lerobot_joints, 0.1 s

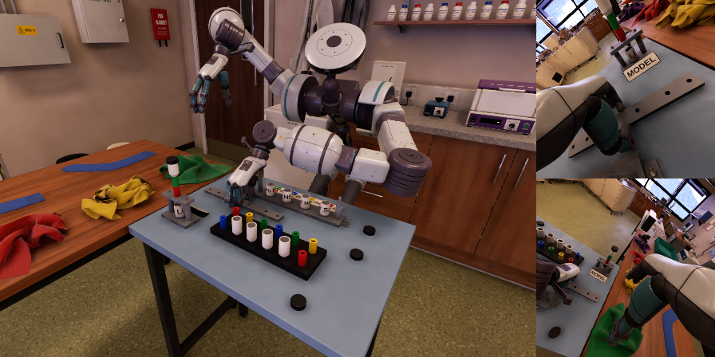R joints 20 134 37 119 102 -57 58, 658 -218 1151, 0 0 -100, 100 0 0, 119, tips 21 -14 152, 30 130 154, 6 130 155. L joints 115 30 -80 111 46 -91 78, 750 -24 851, 0 0 -100, -100 -2 0, 16, tips 24 -32 133, 26 -83 135, 9 -54 82. Torso joints 285. Camera 1387 544 1374, -73 -52 -45, -59 81 1
{"right_j1.pos": 20.3, "right_j2.pos": 134.2, "right_j3.pos": 36.5, "right_j4.pos": 119.4, "right_j5.pos": 102.4, "right_j6.pos": -57.4, "right_j7.pos": 58.0, "right_grip.pos": 100, "right_thumb_x.pos": 21.3, "right_thumb_y.pos": -13.5, "right_thumb_z.pos": 151.9, "right_index_x.pos": 30.0, "right_index_y.pos": 129.6, "right_index_z.pos": 153.6, "right_middle_x.pos": 5.7, "right_middle_y.pos": 130.3, "right_middle_z.pos": 154.5, "left_j1.pos": 115.2, "left_j2.pos": 30.0, "left_j3.pos": -79.8, "left_j4.pos": 111.5, "left_j5.pos": 46.5, "left_j6.pos": -91.2, "left_j7.pos": 78.2, "left_grip.pos": 13, "left_thumb_x.pos": 24.1, "left_thumb_y.pos": -32.0, "left_thumb_z.pos": 133.4, "left_index_x.pos": 25.6, "left_index_y.pos": -82.9, "left_index_z.pos": 135.0, "left_middle_x.pos": 8.6, "left_middle_y.pos": -53.9, "left_middle_z.pos": 81.7, "t1.pos": 284.9}

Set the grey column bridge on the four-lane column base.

{"right_j1.pos": 20.3, "right_j2.pos": 134.2, "right_j3.pos": 36.5, "right_j4.pos": 119.5, "right_j5.pos": 102.4, "right_j6.pos": -57.4, "right_j7.pos": 58.0, "right_grip.pos": 100, "right_thumb_x.pos": 21.2, "right_thumb_y.pos": -13.5, "right_thumb_z.pos": 151.9, "right_index_x.pos": 30.0, "right_index_y.pos": 129.5, "right_index_z.pos": 153.6, "right_middle_x.pos": 5.7, "right_middle_y.pos": 130.2, "right_middle_z.pos": 154.5, "left_j1.pos": 116.0, "left_j2.pos": 29.9, "left_j3.pos": -78.8, "left_j4.pos": 111.7, "left_j5.pos": 47.4, "left_j6.pos": -92.1, "left_j7.pos": 77.8, "left_grip.pos": 1, "left_thumb_x.pos": 24.2, "left_thumb_y.pos": -38.1, "left_thumb_z.pos": 131.3, "left_index_x.pos": 26.7, "left_index_y.pos": -75.1, "left_index_z.pos": 132.2, "left_middle_x.pos": 8.6, "left_middle_y.pos": -54.9, "left_middle_z.pos": 79.6, "t1.pos": 285.0}
